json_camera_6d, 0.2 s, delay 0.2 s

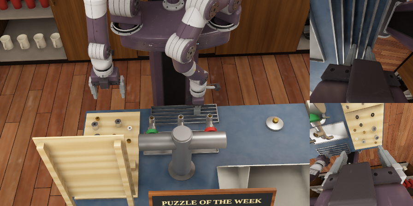R -172 -34 1378, 5 64 77, -100 3 4, 94. L 193 30 1688, 5 64 77, -1 -77 64, 31. Base. Camera 1326, -5 -64 -76
{"right": {"position": [-0.172, -0.034, 1.378], "rotation": [0.001, 0.770, -0.638, -0.999, 0.033, 0.039], "gripper": 0.094}, "left": {"position": [0.193, 0.030, 1.688], "rotation": [-0.999, 0.040, 0.037, -0.007, -0.770, 0.638], "gripper": 0.031}, "base": [0.000, 0.000, 0.000]}

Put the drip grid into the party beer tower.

{"right": {"position": [-0.171, -0.034, 1.378], "rotation": [0.001, 0.770, -0.638, -0.999, 0.033, 0.038], "gripper": 0.094}, "left": {"position": [0.193, 0.030, 1.688], "rotation": [-0.999, 0.040, 0.037, -0.007, -0.770, 0.638], "gripper": 0.000}, "base": [0.000, 0.000, 0.000]}
